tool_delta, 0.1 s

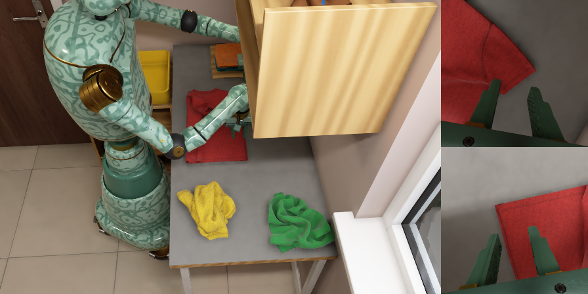R 70 1236 1046, 0 100 0, -100 0 -8, 34. L 127 1234 1364, 0 100 1, 100 0 7, 34. Base. Camera 2193, 0 78 62, 100 0 0

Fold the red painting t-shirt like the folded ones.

R500501499500500500500 L500499499500500500500 B513507492
